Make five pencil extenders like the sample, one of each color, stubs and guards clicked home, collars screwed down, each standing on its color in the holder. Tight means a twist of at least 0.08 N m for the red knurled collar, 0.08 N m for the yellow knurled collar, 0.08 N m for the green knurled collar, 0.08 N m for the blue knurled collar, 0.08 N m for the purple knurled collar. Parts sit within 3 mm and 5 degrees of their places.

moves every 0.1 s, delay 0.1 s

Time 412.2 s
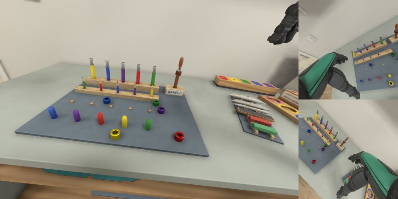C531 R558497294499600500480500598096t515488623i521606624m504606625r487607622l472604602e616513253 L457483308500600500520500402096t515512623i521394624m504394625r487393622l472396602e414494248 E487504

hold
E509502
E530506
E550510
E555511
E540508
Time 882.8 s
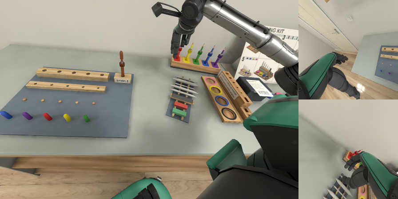C549 R528562370507600499508500600024t515528625i523566626m506566626r490540566l478539559e596533307 L384483274500600500575499434096t515512623i521394624m504394625r487393622l472396602e390494200 E468539

R452508470500493501500
R452510470499492502500
R451509470499492502500
R452509470499492502500e471503518
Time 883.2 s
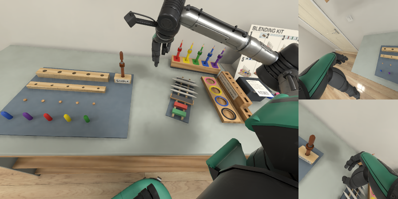C549 R507567357505600499497501600024t515528625i523566626m506566626r490540566l478539559e586535314 L384483274500600500575499434096t515512623i521394624m504394625r487393622l472396602e390494200 E468539

R452509470500493501500e468502518
R452509470500493501500
R451509470499492502500
R452510470499492502500
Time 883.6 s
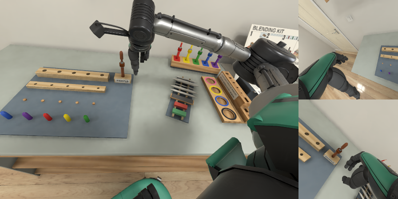C549 R486571344504600499486501599024t515528625i523566626m506566626r490540566l478539559e571537322 L384483274500600500575500434096t515512623i521394624m504394625r487393622l472396602e390494200 E468539

R452509471500492502500e458505511
R452509470500492502500e456504508
R452509470500493502500e455504506
R452509470500493502500e454505502
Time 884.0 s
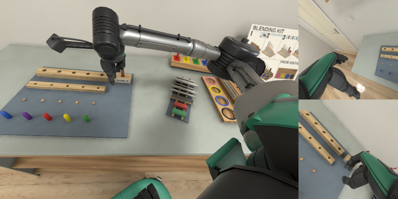C549 R466574332501600499475501597024t515528625i523566626m506566626r490540566l478539559e553539325 L384483274500600500575499434096t515512623i521394624m504394625r487393622l472396602e390494200 E468539

R453510470500492502500e455506499
R452510470500492502500e455505496
R453511470499492502500e455506493
R452510471500492502500e456505490
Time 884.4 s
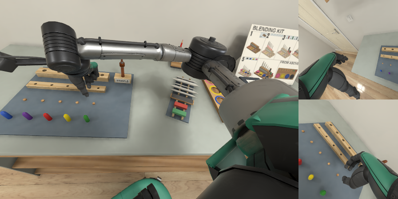C549 R445579319500600499464501593024t515528625i523566626m506566626r490540566l478539559e533541324 L384483274500600500575499434096t515512623i521394624m504394625r487393622l472396602e390494201 E468539

R453511471500493502500e457505487
R454511471500493502500e459505485
R463510476500492502500e470505487
R473509483500492502500e481504491
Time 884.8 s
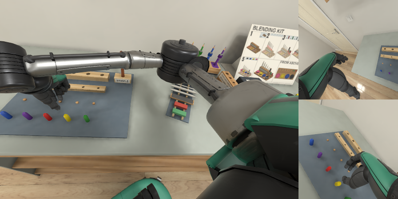C549 R426583307498600498454501589024t515528625i523566626m506566626r490540566l478539559e516543318 L384483274500600500575499434096t515512623i521394624m504394625r487393622l472396602e391494201 E468539

R486505492
hold
hold
R501500500
